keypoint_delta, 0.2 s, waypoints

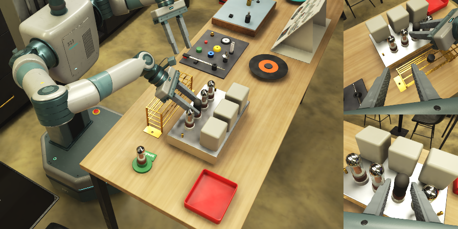R 90 929 858, 75 64 -17, -23 0 -97, 43. L 39 815 1058, 35 81 -48, -80 0 -60, 48. Base. Camera 1048, 0 75 66, 100 0 0

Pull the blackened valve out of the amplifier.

R501500500490500457510500542 L500500500 B500500500
